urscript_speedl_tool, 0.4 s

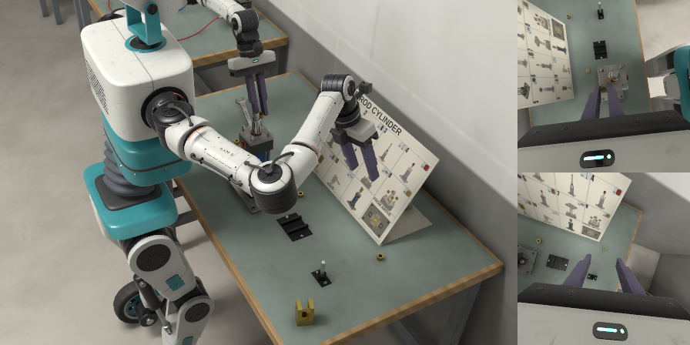R 267 971 1147, 34 94 3, 59 -19 -79, 60. L 12 1005 1441, 17 93 -34, -89 -1 -45, 16. Base. Camera 1278, 0 65 76, 100 -1 0

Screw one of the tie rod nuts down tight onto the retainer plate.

speedl(in_tool([0.000, 0.000, 0.000, 0.00, 0.00, 0.00]), a=5) # right
rq_move(135) # right
speedl(in_tool([-0.001, 0.001, 0.005, 0.00, 0.00, 0.00]), a=5) # left
rq_move(255) # left
set_base([0.000, 0.000, 0.000])
